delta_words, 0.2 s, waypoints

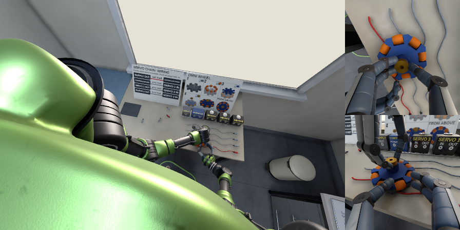R 239 980 227, -8 32 94, 99 -6 10, 34, tips 0 -26 146, 12 25 147, -12 25 146. L 208 959 285, -2 100 -1, 55 3 83, 19, tips 0 18 145, 12 -18 146, -12 -18 147. Base. Camera 1017, 0 90 44, 100 0 0

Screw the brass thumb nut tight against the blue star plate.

R down 3 tipright 1 open 1t500500500i500500500m500500500 L right 1 up 1 away 1 tipaway 1 cw 17 tipright 1 close 14t500485495i500508497m500512496 B500500500
